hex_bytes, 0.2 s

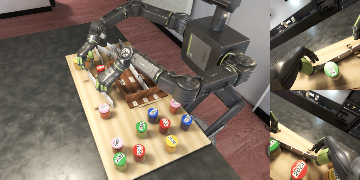R -258 678 859, 9 95 -29, -83 -9 -55, 12, tips 15 33 124, 24 61 125, 6 61 125, -10 40 66, -21 39 59. L -150 675 697, -17 98 9, 83 9 55, 13, tips 15 -33 125, 24 -61 126, 6 -61 125, -10 -40 66, -21 -39 60. Base. Camera 759, 0 70 71, 100 0 0

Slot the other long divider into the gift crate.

7B47EB8F08048027F2DF78008008008008008008008008008008008008008008007D28188EB800800800DB5800800800800800800800800800800800800800800800800800800
